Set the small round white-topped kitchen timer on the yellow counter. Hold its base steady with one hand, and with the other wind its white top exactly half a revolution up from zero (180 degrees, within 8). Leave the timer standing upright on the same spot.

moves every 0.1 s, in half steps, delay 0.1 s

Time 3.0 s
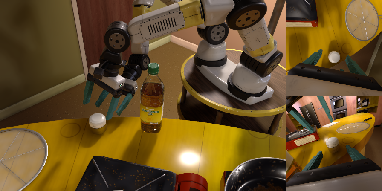C538 R464655423453530417413501549090e510559524 L460635405472596491417481553090e565551418

R503508483 L503510528502496489500
hold
L502500502
hold
hold
hold
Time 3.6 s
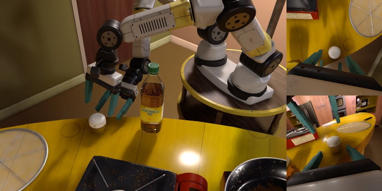C538 R464656420452531418413500550090e510560521 L460637408477597492415484551090e562552419

hold
L502496502
R502496502
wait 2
R502500498500500500489 L502500502502500500491
R496502489 L498506502503500493500
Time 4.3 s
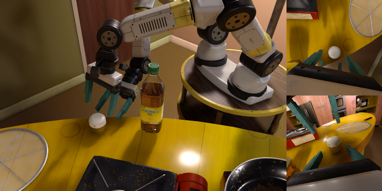C538 R464656420452531418413500550090e510560521 L460636408477597492415484551090e562553419

R486506478e486522490 L492514501505500485500
R478512467 L487528504508500476500
R474514460 L489542506509500474500e422594498
R476512460 L495550505508500478500
R481510465 L498552502505500485500
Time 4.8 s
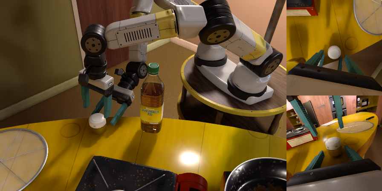C538 R459659412453531418413500550079e506566516 L457644409495600499414496550081e547570419

R487508476 L501540504
R493506485 L500530502500500498500
R499500492 L502514500
hold
hold
